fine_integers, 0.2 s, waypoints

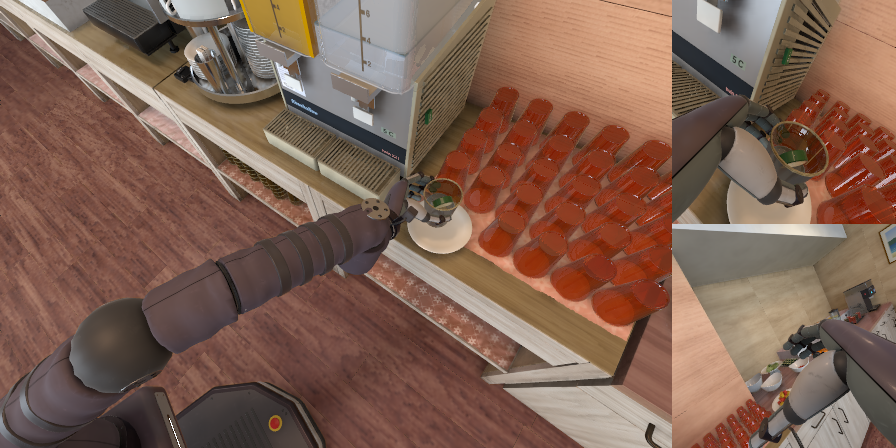R 409 -300 537, 85 44 -28, 52 -77 37, 114, tips 15 -24 137, 21 109 141, 4 109 141, -13 110 136, -28 111 118. L 907 136 115, 78 -37 -51, -44 -90 -1, 64, tips 14 -3 140, 21 -83 141, 4 -81 141, -13 -78 136, -27 -78 121. Camera 568 -71 735, 18 44 -88, 81 -58 -12
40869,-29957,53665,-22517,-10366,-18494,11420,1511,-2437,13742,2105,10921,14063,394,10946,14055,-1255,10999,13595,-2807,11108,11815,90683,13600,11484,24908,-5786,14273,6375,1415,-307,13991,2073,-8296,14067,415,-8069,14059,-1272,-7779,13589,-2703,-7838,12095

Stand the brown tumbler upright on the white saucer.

40873,-29949,53677,-22510,-10376,-18503,11420,1511,-2436,13742,2106,10920,14064,394,10946,14055,-1255,10998,13595,-2808,11107,11815,91293,12541,10023,24883,-5840,14255,4902,1571,-3292,13598,2043,-6357,13745,400,-7019,13809,-1215,-7415,13490,-2705,-7823,12095
